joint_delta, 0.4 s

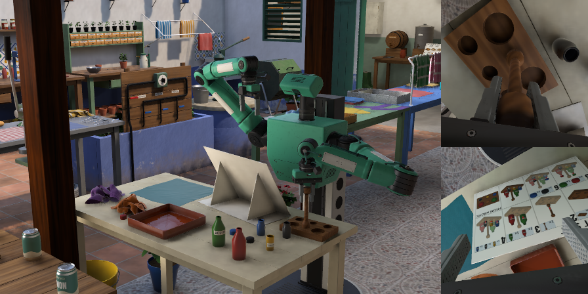R joints 154 39 -98 114 -29 100 -86, 304 -135 441, -4 1 -100, 30 96 -1, 110. L joints 81 61 -66 130 97 -105 -61, 424 265 146, 0 0 -100, 76 -65 0, 31. Torso joints 521. Base. Camera 2233 1486 887, -71 -66 -24, -68 73 -1

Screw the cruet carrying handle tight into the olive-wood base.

R501500500500501500500500 L499500501501501500498515
